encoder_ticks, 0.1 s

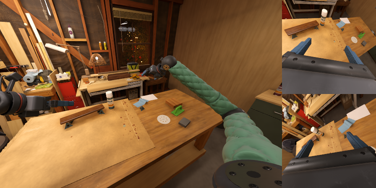R joints 46 65 -19 123 61 -78 -123, 750 -422 1303, 79 14 -60, -11 -93 -35, 110. L joints 57 48 -33 141 -117 82 43, 613 125 1298, 64 -52 -56, -57 -81 10, 110. Torso joints 746. Camera 142 -43 1533, 79 -39 -48, -45 -89 0
2569,2788,1832,3448,2739,1157,648,110,2700,2595,1674,3655,719,2986,2540,110,746

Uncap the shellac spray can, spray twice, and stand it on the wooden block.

2605,2735,1727,3400,2654,1202,665,110,2701,2595,1674,3655,720,2986,2540,110,746
